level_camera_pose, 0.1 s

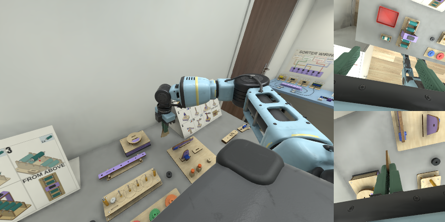R -10 441 462, 1 100 0, 55 0 -83, 4. L -517 161 -64, 0 100 0, 80 0 60, 110. Base. Head -37 35. Camera 580, 0 57 82, 100 0 0
R498610366501600500555500417004 L371540234500600500580500560110 B500500500 E500500

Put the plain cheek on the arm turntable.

R482608368500600501556500417000 L371541234500600500580500560110
